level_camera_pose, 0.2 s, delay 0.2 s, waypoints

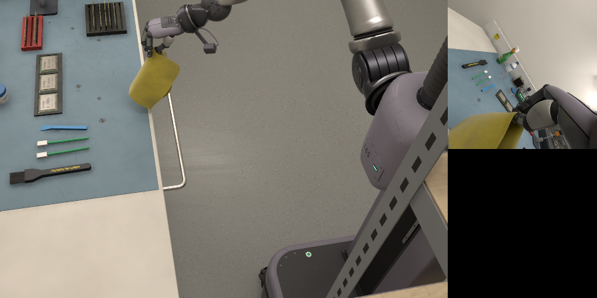R -136 807 921, -38 92 7, -91 -36 -19, 0, tips 13 30 105, 18 41 105, 4 38 105, -11 38 102. Camera 1783, 4 79 62, 100 -5 0
R466702480462592507409464481000t500500500i500500500m500500500r500500500

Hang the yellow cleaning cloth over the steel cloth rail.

R466724485462592505409464482000t504534482i497481490m500491494
